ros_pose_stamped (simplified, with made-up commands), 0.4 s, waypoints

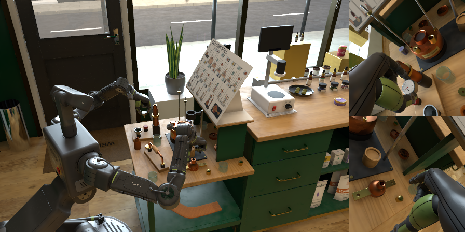R 521 -277 152, 0 0 -100, 96 26 0, 72, tips 15 -12 123, 15 106 124, 6 44 75, -10 40 67, -21 39 59. L 489 150 208, 6 5 -100, -97 25 -4, 13, tips 16 -28 124, 16 -67 125, 6 -45 63, -10 -43 56, -22 -41 51. Base. Camera -263 -1205 1074, 50 70 -50, 81 -59 -1
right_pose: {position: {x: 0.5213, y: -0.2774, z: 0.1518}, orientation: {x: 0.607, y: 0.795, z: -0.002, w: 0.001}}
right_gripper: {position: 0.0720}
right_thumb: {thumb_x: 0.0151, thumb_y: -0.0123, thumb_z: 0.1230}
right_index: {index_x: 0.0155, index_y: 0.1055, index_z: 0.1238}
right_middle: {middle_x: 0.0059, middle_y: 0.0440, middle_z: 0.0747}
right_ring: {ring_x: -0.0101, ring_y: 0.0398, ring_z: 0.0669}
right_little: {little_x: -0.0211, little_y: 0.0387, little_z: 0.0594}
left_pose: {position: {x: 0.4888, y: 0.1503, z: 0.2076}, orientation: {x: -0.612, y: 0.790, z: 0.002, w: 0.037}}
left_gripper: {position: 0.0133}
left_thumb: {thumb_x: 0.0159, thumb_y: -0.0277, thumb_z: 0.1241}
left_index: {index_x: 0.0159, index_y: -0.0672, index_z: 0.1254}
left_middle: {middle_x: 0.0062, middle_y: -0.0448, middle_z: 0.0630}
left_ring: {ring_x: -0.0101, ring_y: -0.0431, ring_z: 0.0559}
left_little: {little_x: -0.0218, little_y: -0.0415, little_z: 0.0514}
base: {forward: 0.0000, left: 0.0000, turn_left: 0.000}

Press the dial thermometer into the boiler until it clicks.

right_pose: {position: {x: 0.5212, y: -0.2774, z: 0.1515}, orientation: {x: 0.606, y: 0.796, z: -0.002, w: 0.003}}
right_thumb: {thumb_x: 0.0149, thumb_y: -0.0120, thumb_z: 0.1231}
right_index: {index_x: 0.0157, index_y: 0.1056, index_z: 0.1242}
right_middle: {middle_x: 0.0059, middle_y: 0.0440, middle_z: 0.0746}
right_ring: {ring_x: -0.0102, ring_y: 0.0395, ring_z: 0.0672}
right_little: {little_x: -0.0216, little_y: 0.0385, little_z: 0.0599}
left_pose: {position: {x: 0.5601, y: 0.0889, z: 0.2231}, orientation: {x: -0.608, y: 0.794, z: -0.002, w: 0.001}}
left_gripper: {position: 0.0000}
left_thumb: {thumb_x: 0.0209, thumb_y: -0.0658, thumb_z: 0.1070}
left_index: {index_x: 0.0219, index_y: -0.0284, index_z: 0.1064}
left_middle: {middle_x: 0.0062, middle_y: -0.0449, middle_z: 0.0629}
left_ring: {ring_x: -0.0102, ring_y: -0.0434, ring_z: 0.0556}
left_little: {little_x: -0.0211, little_y: -0.0406, little_z: 0.0522}
base: {forward: 0.0006, left: 0.0002, turn_left: 0.000}
